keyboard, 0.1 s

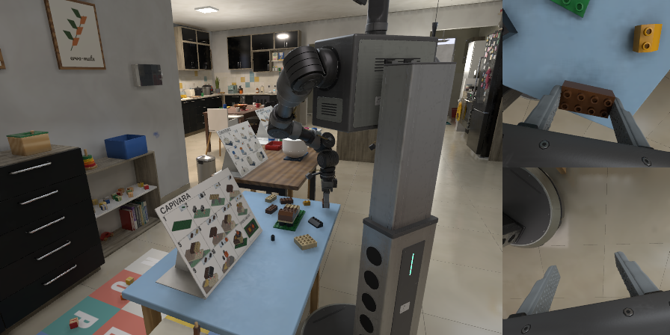R 652 478 1338, 0 100 0, 22 0 98, 74. L 331 572 1250, 0 100 1, 18 -1 98, 62. Base. Camera 619, -1 30 95, 100 3 0

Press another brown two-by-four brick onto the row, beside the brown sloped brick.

L> a10 r16 s6 e6 x10
